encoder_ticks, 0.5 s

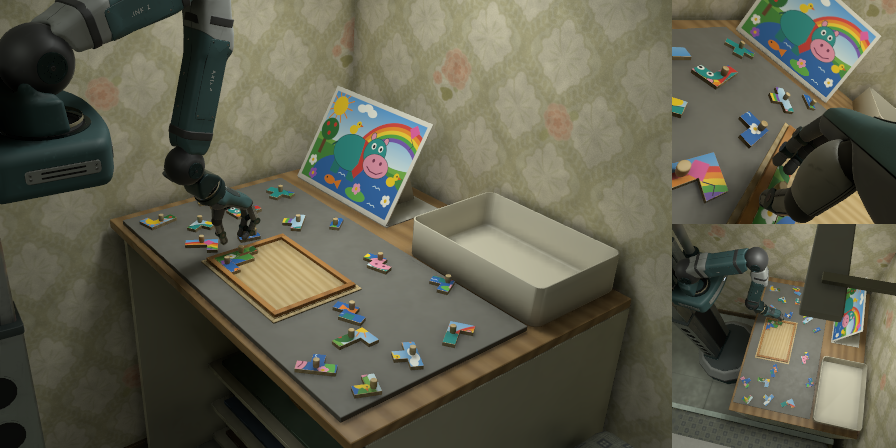R joints -15 66 131 -56 10, 421 115 62, 1 11 -99, 99 12 2, 28, tips 15 26 124, 21 68 126, 4 69 125. Torso joints 808. Camera -153 -1271 850, 46 77 -45, 86 -50 2
1881,2801,3538,1412,2159,28,15,26,124,21,68,126,4,69,125,808

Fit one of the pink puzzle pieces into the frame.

1713,2799,3538,1424,1910,27,15,26,125,21,67,126,4,68,125,808
